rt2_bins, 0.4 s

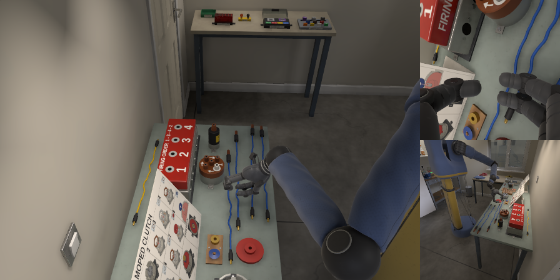R 312 -744 115, 26 -56 -79, -66 50 -57, 23, tips 0 -24 159, 15 22 160, -15 22 160. Base. Camera 1105 -270 1193, -60 -44 -66, -59 81 -1

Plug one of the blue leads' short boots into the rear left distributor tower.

0 121 153 106 170 143 92 216 128 128 128 128 128 128 128 128 128 128 128 128
